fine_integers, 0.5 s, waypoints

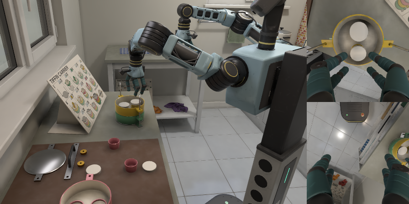R 472 48 302, 0 0 -100, 0 100 0, 112, tips 19 -66 131, 19 66 131, -19 66 131, -19 -66 131. L 506 321 153, 4 0 -100, 100 -4 4, 43, tips 20 30 130, 19 -30 130, -19 -29 130, -19 29 130. Base. Camera -422 944 636, 70 -56 -44, -61 -79 2
47201,4785,30243,9,-31391,33,11170,1857,-6584,13116,1857,6569,13122,-1857,6569,13122,-1857,-6568,13122,50561,32140,15315,22475,21542,401,4315,2015,2973,12969,1857,-2962,13034,-1857,-2917,13011,-1857,2903,13024,0,0,0

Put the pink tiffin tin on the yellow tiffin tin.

47217,4831,30225,-1,-31404,34,11170,1857,-6583,13116,1857,6567,13123,-1857,6567,13123,-1857,-6567,13123,42774,39975,20537,18988,24371,993,2804,1876,2271,13098,1857,-2198,13093,-1857,-2173,13070,-1857,2163,13083,-2,1,4
